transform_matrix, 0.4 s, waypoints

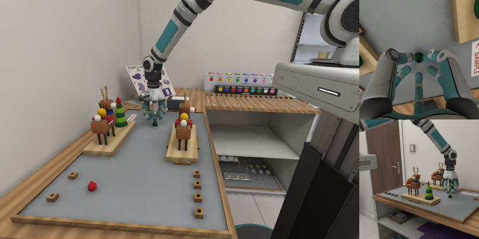R 605 -307 933, 0 0 -100, 23 -97 0, 40, tips 0 -28 146, 26 -8 146, 16 23 146, -17 22 147, -26 -8 146. Base. Camera 441 468 1249, 4 -92 -39, -100 -6 3
matrix: 0.972 0.235 -0.004 0.605 0.235 -0.972 0.004 -0.307 -0.003 -0.005 -1.000 0.933; gripper: 0.040; thumb: 0.000 -0.028 0.146; index: 0.026 -0.008 0.146; middle: 0.016 0.023 0.146; ring: -0.017 0.022 0.147; little: -0.026 -0.008 0.146
base: 0.000 0.000 0.000

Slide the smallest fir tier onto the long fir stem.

matrix: 0.972 0.235 -0.001 0.604 0.235 -0.972 0.003 -0.307 0.000 -0.003 -1.000 0.916; thumb: 0.000 -0.027 0.146; index: 0.025 -0.008 0.146; middle: 0.015 0.022 0.146; ring: -0.016 0.021 0.147; little: -0.025 -0.008 0.146
